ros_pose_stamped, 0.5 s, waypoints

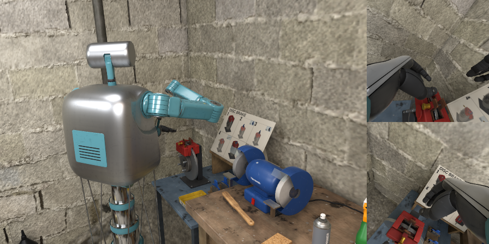R 496 -147 431, 14 18 -97, 81 -59 1, 16, tips 15 31 125, 21 62 125, 4 62 125. L 426 -78 353, 75 -58 -31, -59 -80 9, 11, tips 15 -28 125, 15 -65 125, 6 -44 74. Base. Camera -1051 -917 909, 85 44 -29, 45 -89 -5
right_pose: {position: {x: 0.4955, y: -0.1471, z: 0.4311}, orientation: {x: -0.886, y: -0.449, z: -0.107, w: 0.050}}
right_gripper: {position: 0.0164}
right_thumb: {thumb_x: 0.0149, thumb_y: 0.0310, thumb_z: 0.1247}
right_index: {index_x: 0.0211, index_y: 0.0622, index_z: 0.1251}
right_middle: {middle_x: 0.0041, middle_y: 0.0625, middle_z: 0.1254}
left_pose: {position: {x: 0.4257, y: -0.0779, z: 0.3529}, orientation: {x: 0.777, y: -0.227, z: 0.547, w: 0.215}}
left_gripper: {position: 0.0113}
left_thumb: {thumb_x: 0.0152, thumb_y: -0.0281, thumb_z: 0.1246}
left_index: {index_x: 0.0153, index_y: -0.0650, index_z: 0.1254}
left_middle: {middle_x: 0.0063, middle_y: -0.0438, middle_z: 0.0742}
base: {forward: 0.0000, left: 0.0000, turn_left: 0.000}

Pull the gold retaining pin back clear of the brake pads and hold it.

right_pose: {position: {x: 0.4945, y: -0.1521, z: 0.3440}, orientation: {x: -0.888, y: -0.445, z: -0.106, w: 0.050}}
right_gripper: {position: 0.0165}
right_thumb: {thumb_x: 0.0151, thumb_y: 0.0314, thumb_z: 0.1249}
right_index: {index_x: 0.0211, index_y: 0.0624, index_z: 0.1252}
right_middle: {middle_x: 0.0042, middle_y: 0.0632, middle_z: 0.1251}
left_pose: {position: {x: 0.4265, y: -0.1036, z: 0.2831}, orientation: {x: 0.775, y: -0.232, z: 0.546, w: 0.219}}
left_gripper: {position: 0.0114}
left_thumb: {thumb_x: 0.0153, thumb_y: -0.0286, thumb_z: 0.1249}
left_index: {index_x: 0.0149, index_y: -0.0650, index_z: 0.1257}
left_middle: {middle_x: 0.0062, middle_y: -0.0439, middle_z: 0.0748}
base: {forward: 0.0001, left: 0.0000, turn_left: 0.000}
